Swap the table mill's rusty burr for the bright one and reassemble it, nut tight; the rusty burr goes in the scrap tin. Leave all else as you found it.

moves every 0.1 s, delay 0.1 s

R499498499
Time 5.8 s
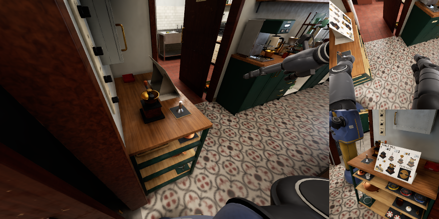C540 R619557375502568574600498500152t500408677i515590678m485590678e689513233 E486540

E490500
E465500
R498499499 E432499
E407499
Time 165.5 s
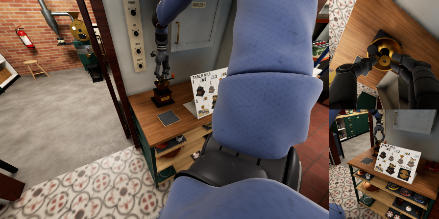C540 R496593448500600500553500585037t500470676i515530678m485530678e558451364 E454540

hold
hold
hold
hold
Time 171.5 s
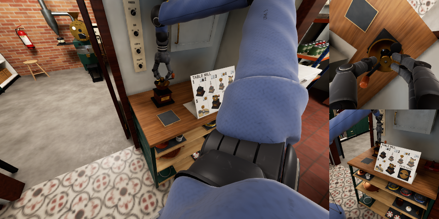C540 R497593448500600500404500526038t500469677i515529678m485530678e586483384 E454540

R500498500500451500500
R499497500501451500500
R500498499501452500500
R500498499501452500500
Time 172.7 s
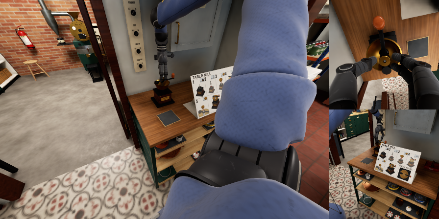C540 R496593449500600500541499409038t500469677i515529678m485530678e572464374 E454540

R499498498501450500500
R499497498501449500500
R499498497501449500500
R500498497500449501500
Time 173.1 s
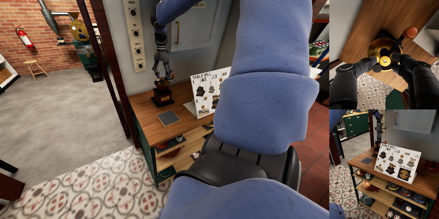C540 R496593449501600500593500464038t500469677i515529678m485530678e565457369 E454540

R500497497500449501500
R500497498501449500500
R500498497501451500500e486494496
R500498497501453500500e496500501
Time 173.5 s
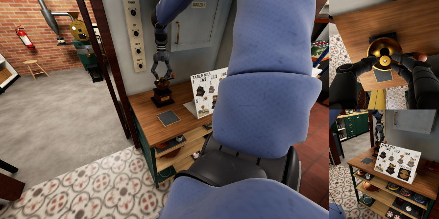C540 R496593448500600500595500530038t500469677i515529678m485530678e559452365 E454540

R501498498501454500500e501503503
R502498498501454500500e500503504
R501498498500468500500e500503504
R500498498500486500500
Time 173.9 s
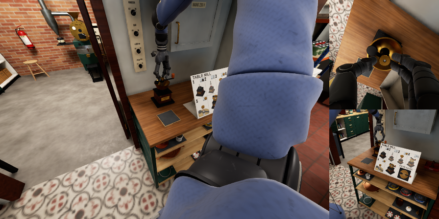C540 R496592448500600500553500585038t500469677i515529678m485530678e558451364 E454540

hold
hold
hold
R500500498t500506500i500495500m500494500e503507508
R499502498t500512500i500489500m500488500e506510510
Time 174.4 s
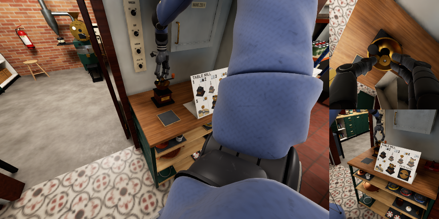C540 R497593448500600500550500586037t500470677i515529678m485529678e559452365 E454540

Ri500489500m500489500
Rt500504498i500497499m500497499
Rt500507496i500496498m500495497
Rt500513494i500492496m500491496
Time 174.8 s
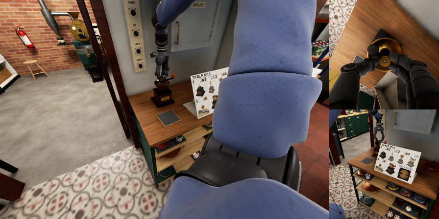C540 R496593448500600500550500586023t500477677i515522678m485522679e560453366 E454540

Rt500513495i500491497
R500498498500502500500t500513495i500490497m500489497
R500498498500510500500e513514513
R500498499500520500500e526525520
